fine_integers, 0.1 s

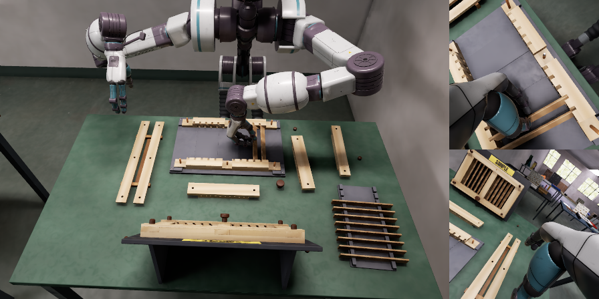R 501 -459 279, 0 -1 -100, 100 0 0, 119, tips 21 -14 152, 30 130 154, 6 130 155. L 496 29 48, -1 68 -73, -1 73 68, 6, tips 21 -44 153, 33 -70 155, 9 -71 154. Base. Camera 1410 -53 1055, -64 -2 -76, -3 100 0
50149,-45859,27923,22185,22171,-39,11900,2134,-1352,15193,2992,12961,15359,578,13028,15450,49604,2887,4769,196,-29157,-11488,581,2107,-4426,15282,3339,-7015,15461,888,-7079,15442,0,0,0

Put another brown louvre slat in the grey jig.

50154,-45908,27933,22189,22176,-28,11900,2126,-1344,15195,2996,12954,15362,572,13021,15453,49619,1507,7481,-252,-29289,-11466,686,2117,-4415,15278,3339,-7164,15461,888,-7134,15441,6,-8,1
